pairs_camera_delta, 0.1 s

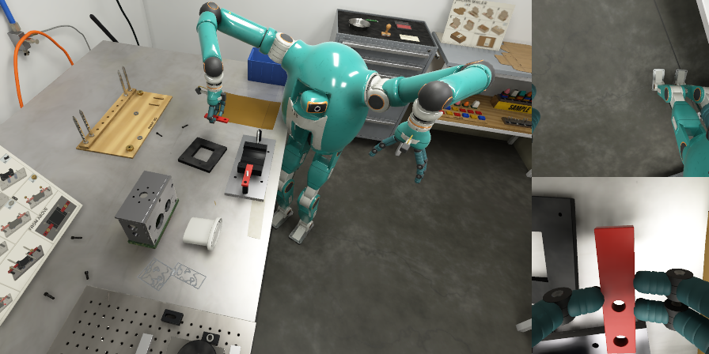R -213 -249 1276, -8 67 74, 28 -70 66, 20, tips 0 -20 130, 12 17 131, -12 16 131. L 387 -38 890, -8 66 74, -78 -51 37, 126, tips 0 75 145, 12 -74 147, -12 -74 147. Base. Camera 1804, 8 -66 -75

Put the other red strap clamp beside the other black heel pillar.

R: position x=+30 y=+7 z=-11 rotation rx=+1.3 ry=-10.0 rz=-12.4 grip=-15 thumb thumb_x=+0 thumb_y=+4 thumb_z=-2 index index_x=+0 index_y=-3 index_z=-2 middle middle_x=+0 middle_y=-5 middle_z=-1 | L: position x=+0 y=+0 z=+0 | base forward=+0 left=+0 turn_left=+0.0
